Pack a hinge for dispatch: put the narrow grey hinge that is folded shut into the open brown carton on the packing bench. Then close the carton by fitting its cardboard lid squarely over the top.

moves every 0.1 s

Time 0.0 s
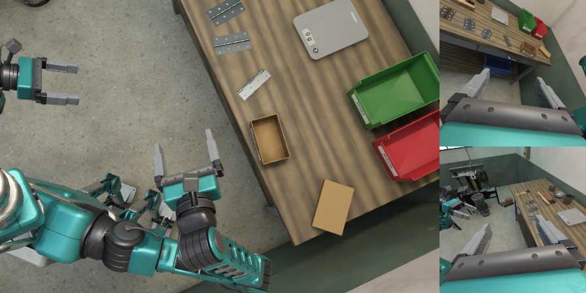C582 R481667278480541589596491526094e518709205 L407711321587550505523468408094e322748320

hold
R502504503500501500500
R505509508499503500500
R509518516498505500500
R514526523497507500500
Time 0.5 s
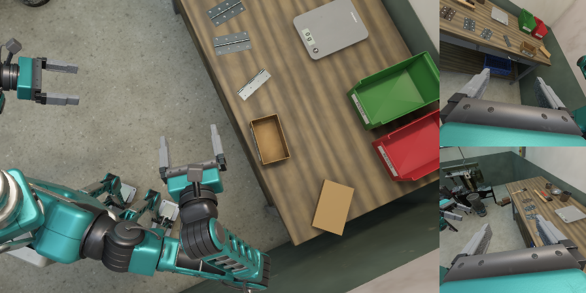C582 R484673283485543589597491521094e518712207 L407711321587550505523468408094e322748320

R517532528497508500500
R519536531497508500500
R520538532497508500500
R520538533497508500500
R520538533497509500500
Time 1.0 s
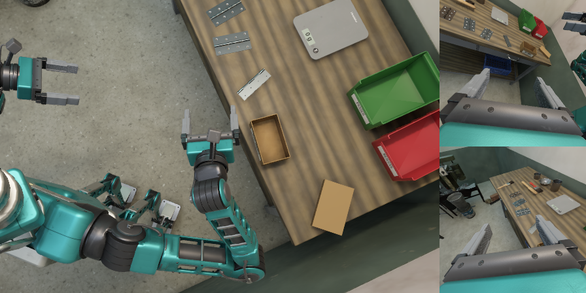C582 R494693300498548588600492506094e516722209 L407711321586550505524468408094e322748320

R520538532497510500500
R520539531497510501500
R520540531497511501464
R520539530496512501500e501503513
R520538528495514501500e500510522
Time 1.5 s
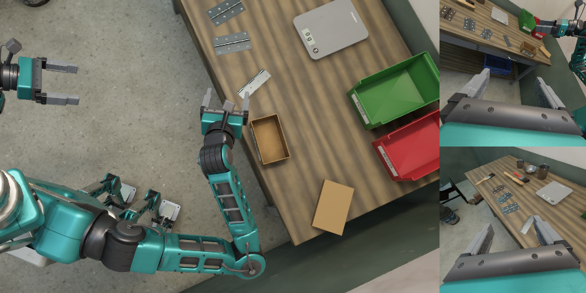C582 R505715317515555582599494486081e516724212 L407711321586550505524468408094e322748320

R518534523494515502500e498514528
R515528517492515504500e496514532
R513526513491516505500
R512528513492516504500
R513533515492516505500
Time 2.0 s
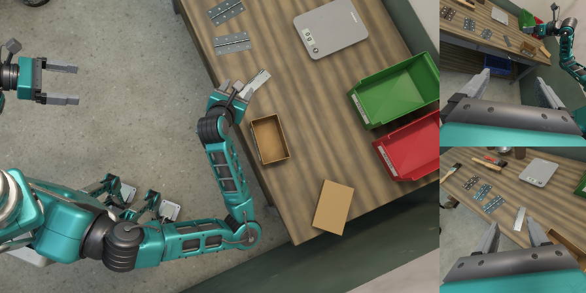C582 R513732327533568566591496458058e513732228 L407711321587550505524468408094e322748320

R514536517492516506500
R514538519493516506500
R514540520493516506500
R514539519494515506500
R512535518495513506500
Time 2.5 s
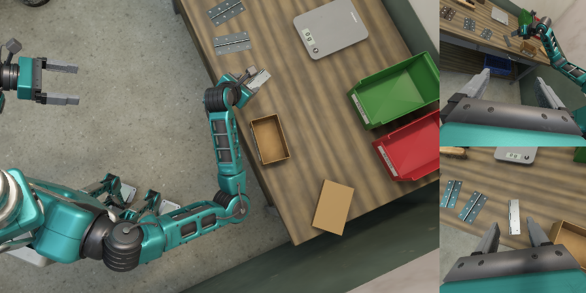C582 R520754337541580544575499434058e507738244 L407711321586550505524468408094e322748320

R509527514497510505500
R506518509498506503500
R504509505499503502500e500497505
R501504502e504494500
R501501500e504496498
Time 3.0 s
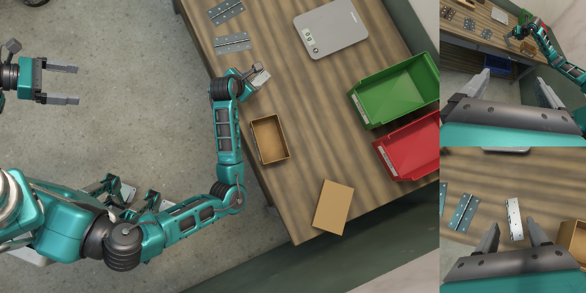C582 R523761341540583538569500428058e504738250 L407711321586550505523468408094e322748320

hold
hold
hold
hold
R504506503
R508513507
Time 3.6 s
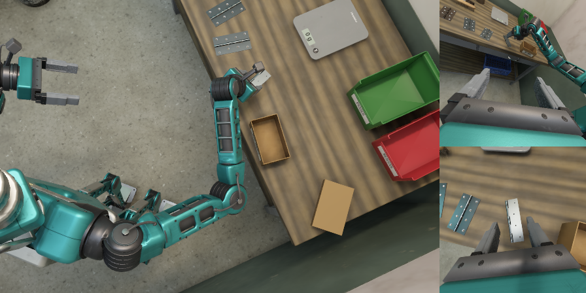C582 R524763342540583539569500428058e504738250 L407711321587550505523468408094e322748320

R511519510500501500500
R512523511
R510521509
R506517505
R502514502
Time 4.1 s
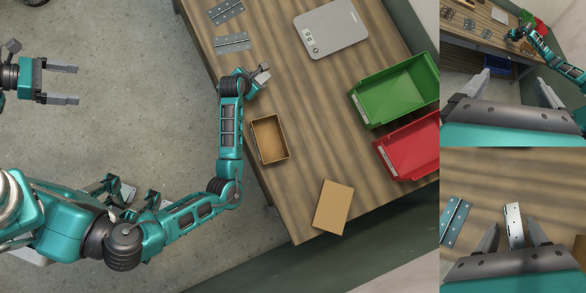C582 R529772346541583538569500427058e502740253 L407711321586550505523468408094e322748320

R501512501e500500498
R501507500
hold
R499500500
R499500500500500500472
hold
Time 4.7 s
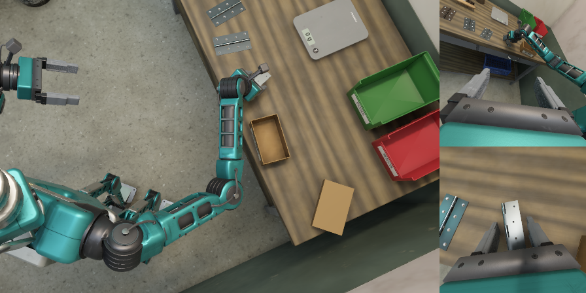C582 R529776346541583538568500427058e502740252 L407711321587550505523468408094e322748320

R500500500
hold
hold
hold
hold
R500500500500500500492
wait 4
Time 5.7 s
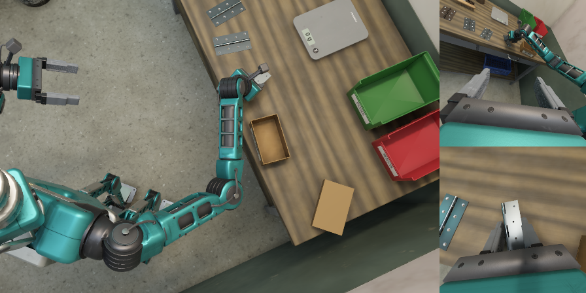C582 R529776346541583538568500427037e502740252 L407711321587550505523468408094e322748320

R501493499500499500500
R501486497500497500500
R502480491500492500500
R502478485500488500500
R503475481500485500500
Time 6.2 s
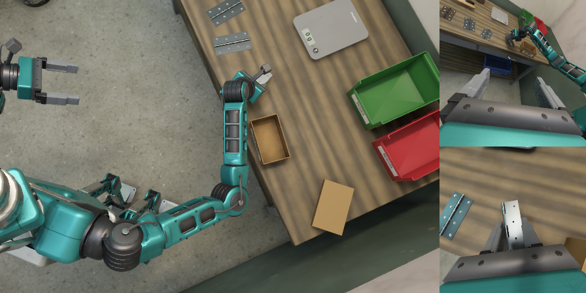C582 R530770344537583542574500433037e506737247 L407711321587550505523468408094e322748320

R503474480500483500500
R504476478500482500500
R505480476500482500500
R505484474500482500500
R505488471500482500500
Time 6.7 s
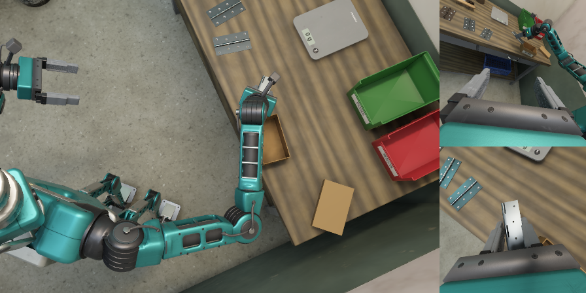C582 R532757330520583552593500464037e514730230 L407711321587550505523468408094e322748320

R506491468500482500500
R506495466500483500500
R506498465500483500500
R506499464500482500500
R507501463500482500500
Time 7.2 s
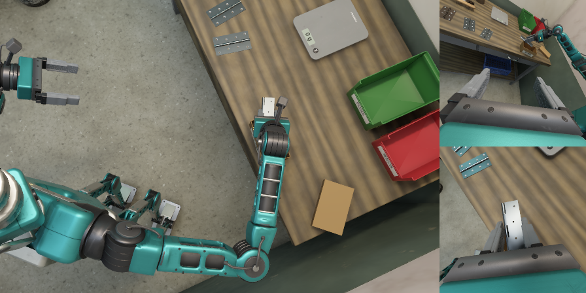C582 R535754311502583556600500497037e517717209 L407711321587550505523468408094e322748320

R507503463499482500500
R505504469499484501500
R503504477500487501500
R502504485500490500500
R501503491500494500500
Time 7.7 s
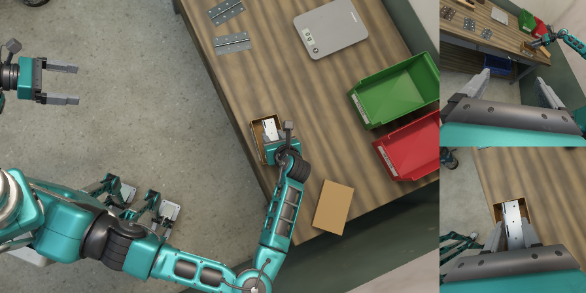C582 R538756296486583554597500524037e517701199 L407711321587550505523468408094e322748320

R500502496500497500500
R500501498
hold
hold
hold
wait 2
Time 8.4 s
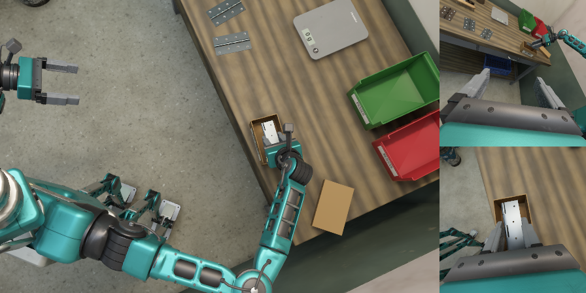C582 R538757295485583554596500527037e517699199 L407711321586550505523468408094e322748320

R499505505
R498512510
R498521507
R499527503
R499529500
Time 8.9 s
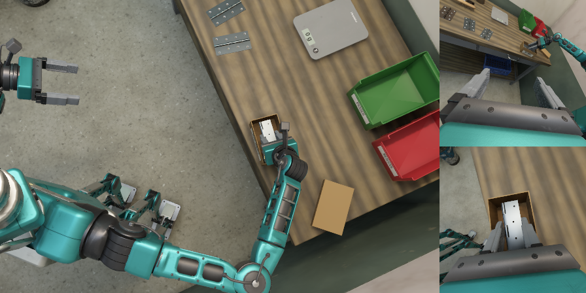C582 R537766298485583554596500527037e517709201 L407711321586550505523468408094e322748320

R500526500
R501519500
R500512500500500500510
R500505499500500500507
hold
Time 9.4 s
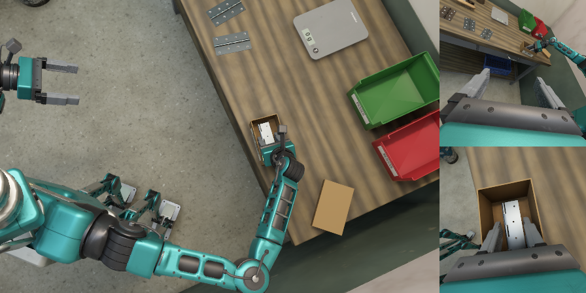C582 R538775297485583554596500527047e516715202 L407711321587550505523468408094e322748320

R500500500
hold
hold
hold
R500492500
R500483500
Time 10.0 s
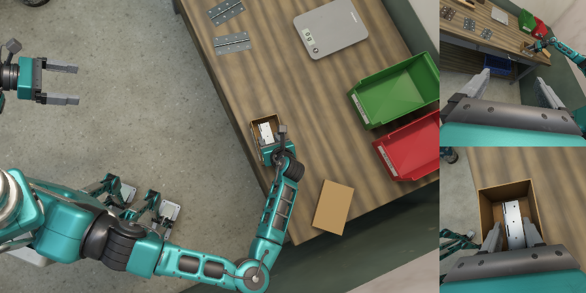C582 R538774298485583554596500527044e516714202 L407711321586550505523468408094e322748320

R499473500
R500466500500501500466
R505467503502502501500
R511473505505504502500
R520480508509508502500
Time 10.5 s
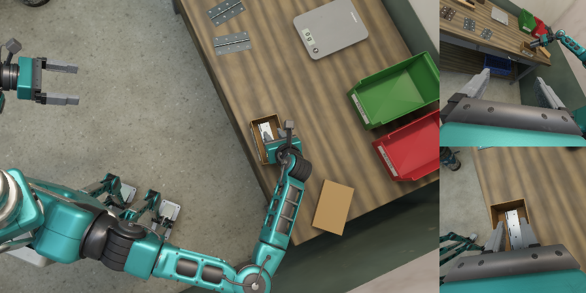C582 R540758299486581557597500523028e517706201 L407711321587550505523468408094e322748320

R526486511512511503500
R529489511513512504500
R530489511513513503500
R529489510513513502500
R528489508513513502500
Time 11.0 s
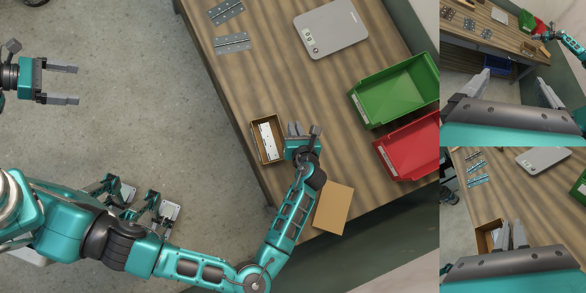C582 R555751305497564577600503501010e517708201 L407711321587550505523468408094e322748320

R528491506513513503500
R526492506513513503500
R525493505512513502500
R524494503512513502500
R522495502512513503500
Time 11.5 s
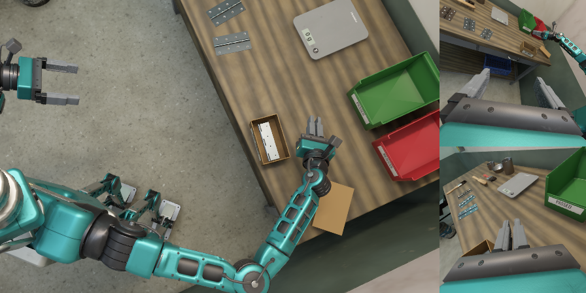C582 R568747307513546588598510480010e516713201 L407711321587550505523468408094e322748320

R522496501512513503500
R520498500512513503500
R519499498512513503500
R518498496512514504500
R517499495511514504500
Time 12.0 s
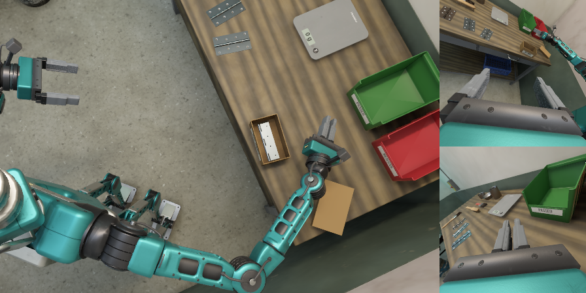C582 R581745307536525590588525458010e514721201 L407711321586550505523468408094e322748320

R516500493511513504500
R516500492512513504500
R516501490511514504500
R516500488511514504500
R515499487511514504500
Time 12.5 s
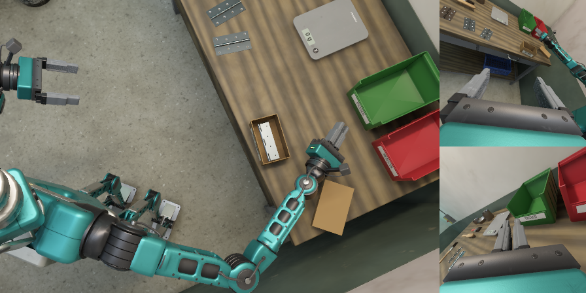C582 R590745302557510582572542445010e511731201 L407711321587550505523468408094e322748320

R515501486511513504500
R514501485511513505500
R514501484511514505500
R514500483511514504500
R514501483510514505500
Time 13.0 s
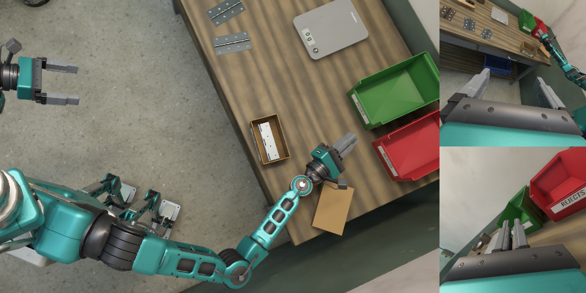C582 R598745293576501565552560439010e507740203 L407711321587550505523468408094e322748320

R514501482510514505500
R513501482511514505500
R512502481511514505500
R512501481510513505500
R512501481510513506500
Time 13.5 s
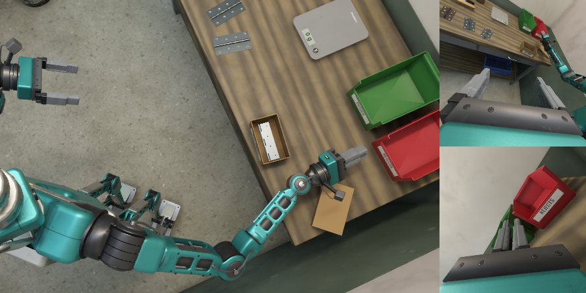C582 R605746283590498543529576442010e504746206 L407711321586550505523468408094e322748320

R511502481510514506500
R510502481510514506500
R509503480510513507500
R508503480510513507500
R508504480510514507500
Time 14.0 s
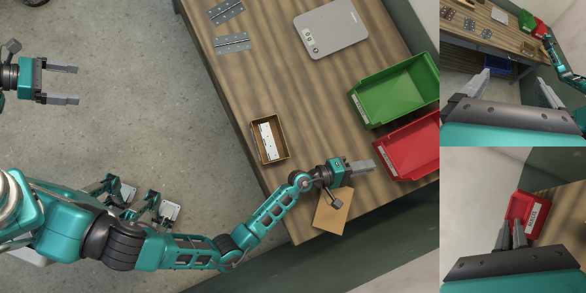C582 R610748272598504519505588453010e503749211 L407711321587550505523468408094e322748320

R507504480510513508500
R506505480510513508500
R504506479509513509500
R503506479509512509500
R502507479509512509500
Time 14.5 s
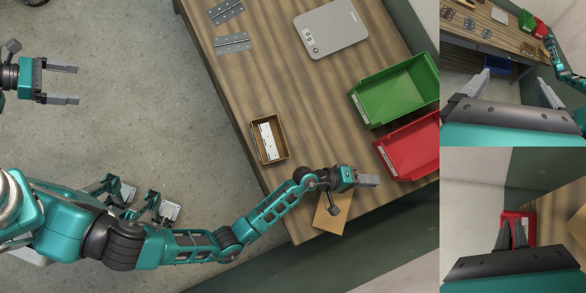C582 R613750261598519497481594472010e503750216 L407711321587550505523468408094e322748320

R501508478509512510500
R499509479509512511500
R497510479510511511500
R496511480510510511500
R494511480509510512500
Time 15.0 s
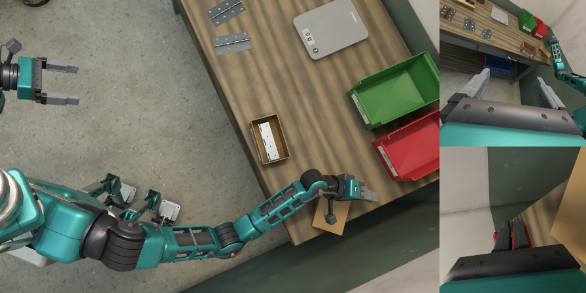C582 R613756249589541482458591496010e503749219 L407711321587550505523468408094e322748320

R492512481509510512500
R491512483509509512500
R492512486508508511500
R493511489507506510500
R495512493504504506500
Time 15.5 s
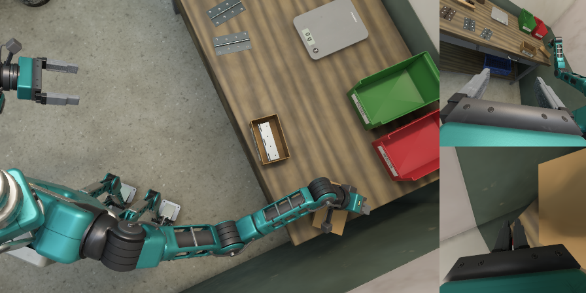C582 R608762240575562477440578518010e504748221 L407711321587550505523468408094e322748320

R497511496501502502500
R499507498
R500503499500500500500
R500501500
hold
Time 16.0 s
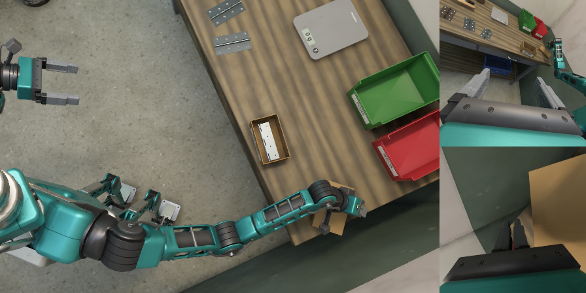C582 R607766239573564476439577520010e503749221 L407711321587550505523468408094e322748320

hold
R500507500
R499514500
R495517500
R490514501
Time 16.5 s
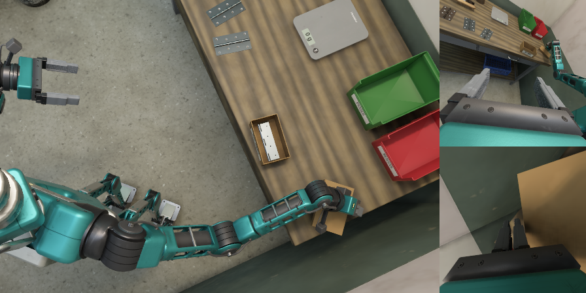C582 R606771239573564476439577520010e502751220 L407711321586550505523468408094e322748320

R481508502
R473503503
R469503503
R469503503
R469503503
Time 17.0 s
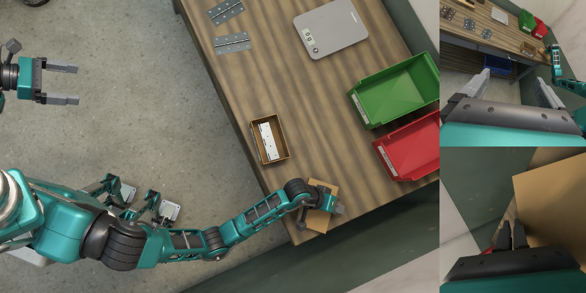C582 R591772241574564476440577520010e493759216 L407711321587550505523468408094e322748320

R469503503
R469503503
R469503503
R469503504
R469503504
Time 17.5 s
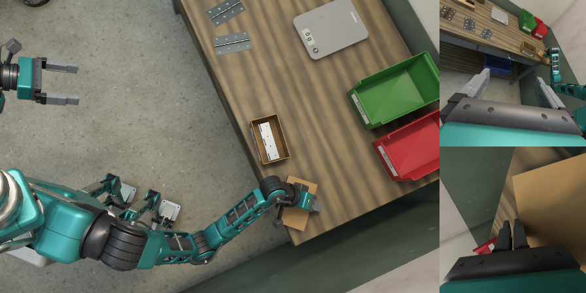C582 R574772243574563477440577520010e483766212 L407711321587550505523468408094e322748320

R471503503
R474503502
R483500502
R491496501
R494488502500500500500
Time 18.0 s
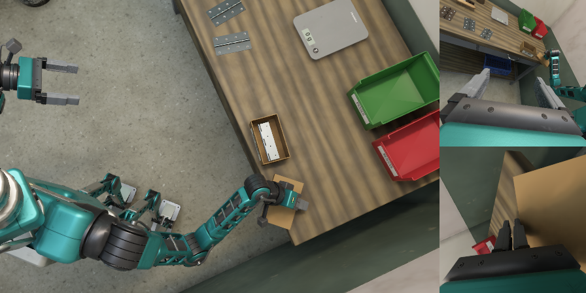C582 R564771243573564476439577520010e477769210 L407711321586550505523468408094e322748320

R491482502499500498500
R478486505498500493500
R463494509496500489500e478508487
R454499510495500487500
R452500511496500487500
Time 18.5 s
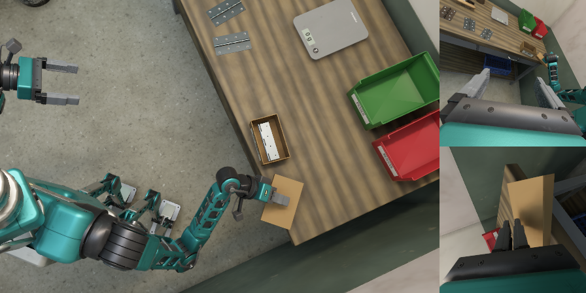C582 R549766247582551474451586515010e470771206 L407711321586550505523468408094e322748320

R452502511496500487500
R455506510495501487526
R472516506496501487500
R491524502496500488500e490498486
R504521499497499491500
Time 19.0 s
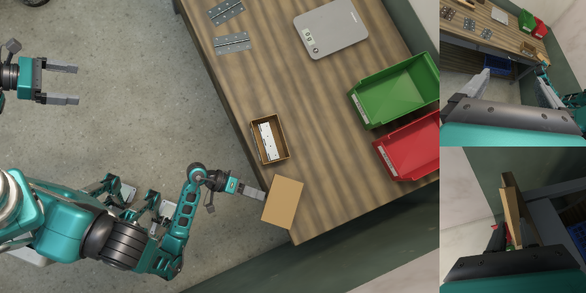C582 R532773251592526470475597508034e457773199 L407711321587550505523468408094e322748320

R508512497498500495500
R506505498499500498500
R503502499
R501501500500500500500
hold
R500500500
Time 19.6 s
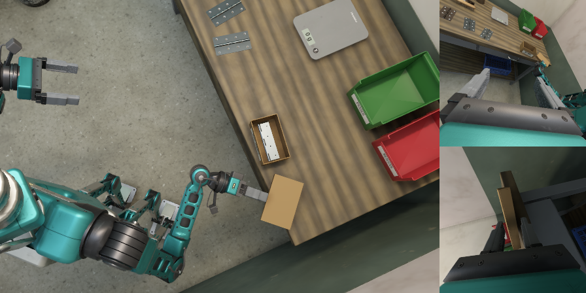C582 R534775250593522470479597507036e458772198 L407711321586550505523468408094e322748320

hold
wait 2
R504500498
R507500496
R508500496
R508500497
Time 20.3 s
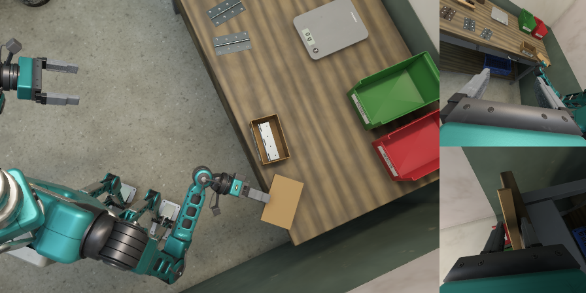C582 R536775249593523470479597507036e459772197 L407711321587550505523468408094e322748320

R505500499
hold
hold
R500500500500501500497
R500500500500501500496
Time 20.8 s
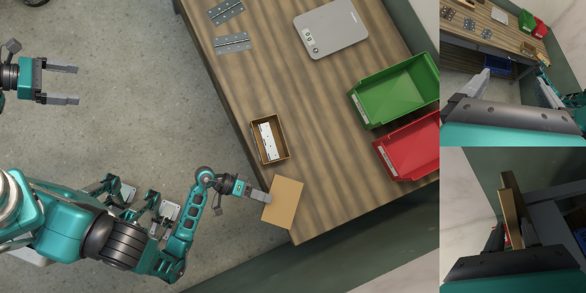C582 R538775248592523469479597507032e459772197 L407711321587550505523468408094e322748320

R500500500500500500500
R500500500500500500497
hold
R500500500500500500497
hold
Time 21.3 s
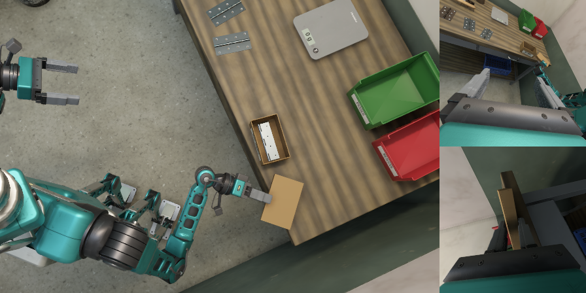C582 R538775248592522469479597507026e459772197 L407711321587550505523468408094e322748320

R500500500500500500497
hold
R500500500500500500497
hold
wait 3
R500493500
